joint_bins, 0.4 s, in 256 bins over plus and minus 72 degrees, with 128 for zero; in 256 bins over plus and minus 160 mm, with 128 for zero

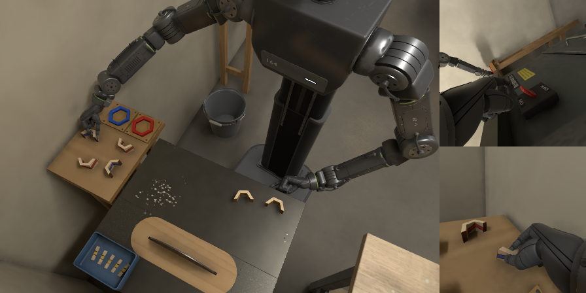R joints 1 55 -10 63 77 -21 21, 489 -562 930, 37 34 -87, 74 -67 5, 0, tips 13 32 104, 13 48 105, 6 37 56, -8 34 50, -18 33 45. L joints -17 36 -51 79 19 37 -87, 272 120 820, 96 -14 -26, 14 99 0, 0, tips 28 -65 79, 24 -92 102, 4 -33 53, -8 -31 49, -19 -31 46. Torso joints 914. Base. Camera 691 181 1878, -39 -30 -87, -58 81 -2

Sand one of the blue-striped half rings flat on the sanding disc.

120 135 133 143 113 125 152 0 128 128 128 128 128 128 128 128 126 128 129 127 128 128 127 128 128 128 128 128 128 128 0 128 128 128 128 128 128 128 128 128 128 128 128 128 128 128 128 128 128 128
